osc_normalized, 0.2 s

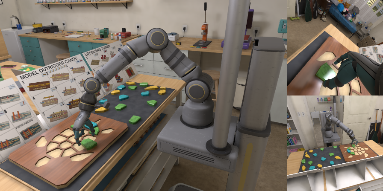R 428 319 69, -8 -9 -99, 24 97 -11, 38, tips 12 5 105, 13 74 106, 6 37 62. Base. Camera -116 824 589, 43 -79 -44, -89 -46 -4

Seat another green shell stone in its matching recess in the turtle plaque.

[-0.014, -0.016, -0.047, 0.101, -0.098, 0.000, -0.04, 0.000, -0.010, 0.000, 0.000, 0.009, 0.000, 0.000, 0.000, 0.000, 0.000, 0.000, 0.000]
